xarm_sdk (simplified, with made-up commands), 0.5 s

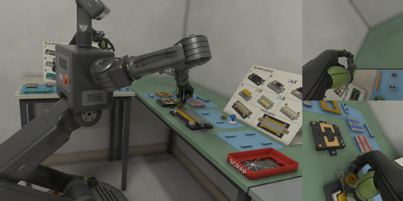R 472 -142 53, 0 -2 -100, 87 50 -1, 34, tips 15 22 124, 23 72 125, 6 71 125, -10 41 66, -21 40 59. L 327 468 231, 31 15 -94, -85 -39 -34, 0, tips 33 -78 94, 29 -110 121, 5 -40 64, -10 -37 59, -22 -38 55. Base. Camera -331 -1019 403, 55 78 -28, 83 -55 8
right.set_servo_cartesian([472.0, -141.9, 52.6, -179.6, 1.1, 119.9])
right.set_gripper_position(303)
right.move_thumb(14.9, 22.3, 124.4)
right.move_index(23.1, 71.7, 125.4)
right.move_middle(6.2, 71.3, 125.1)
right.move_ring(-9.8, 40.6, 65.6)
right.move_little(-21.1, 39.5, 59.0)
left.set_servo_cartesian([327.0, 468.2, 230.6, -159.9, 0.5, -64.9])
left.set_gripper_position(0)
left.move_thumb(32.9, -78.0, 94.5)
left.move_index(28.8, -109.7, 121.4)
left.move_middle(5.4, -40.0, 63.7)
left.move_ring(-10.0, -37.4, 58.6)
left.move_little(-22.2, -37.8, 54.8)
base.move(0.0, 0.0, 0.0)

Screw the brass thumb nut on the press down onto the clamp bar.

right.set_servo_cartesian([472.7, -140.4, 52.6, -179.3, 1.0, 159.4])
right.set_gripper_position(0)
right.move_thumb(17.9, 50.6, 115.8)
right.move_index(22.0, 58.2, 121.9)
right.move_middle(6.0, 58.2, 120.7)
right.move_ring(-9.7, 40.1, 62.7)
right.move_little(-21.1, 39.5, 56.4)
left.set_servo_cartesian([326.9, 468.3, 230.3, -160.0, 0.6, -64.9])
left.move_thumb(33.2, -77.8, 95.1)
left.move_index(28.8, -109.6, 121.2)
left.move_middle(5.4, -39.9, 63.7)
left.move_ring(-10.0, -37.4, 58.5)
left.move_little(-22.0, -37.9, 54.8)
